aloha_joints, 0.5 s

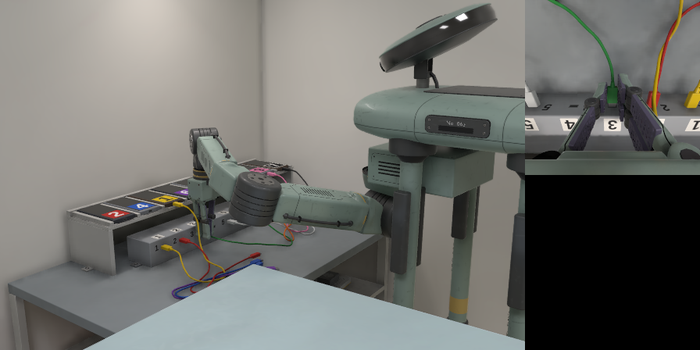R joints -75 103 78 102 -105 -98 -36, 676 185 60, 1 0 -100, -10 99 0, 15. Torso joints 587. Base. Camera -461 1153 570, 67 -70 -23, -73 -69 -2
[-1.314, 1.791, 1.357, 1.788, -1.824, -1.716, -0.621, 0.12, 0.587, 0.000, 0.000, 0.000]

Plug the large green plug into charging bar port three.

[-1.272, 1.787, 1.370, 1.727, -1.807, -1.720, -0.600, 0.00, 0.587, 0.000, 0.000, 0.000]
